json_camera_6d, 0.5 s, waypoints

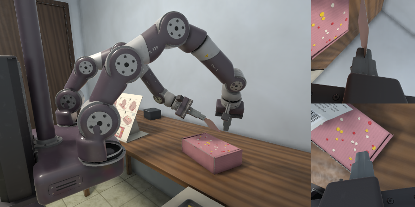R 290 94 752, 12 77 63, 95 9 -29, 0. L 222 66 868, 87 47 -16, 49 -87 9, 0. Base. Camera 446, -3 -98 -20
{"right": {"position": [0.290, 0.094, 0.752], "rotation": [0.285, -0.630, 0.722, 0.951, 0.092, -0.295], "gripper": 0.000}, "left": {"position": [0.222, 0.066, 0.868], "rotation": [0.100, 0.158, 0.982, 0.486, -0.869, 0.091], "gripper": 0.000}, "base": [0.000, 0.000, 0.000]}

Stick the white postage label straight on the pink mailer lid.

{"right": {"position": [0.315, 0.141, 0.759], "rotation": [0.123, -0.673, 0.729, 0.991, 0.052, -0.120], "gripper": 0.000}, "left": {"position": [0.230, 0.103, 0.853], "rotation": [0.129, 0.159, 0.979, 0.491, -0.868, 0.076], "gripper": 0.000}, "base": [0.000, 0.000, 0.000]}
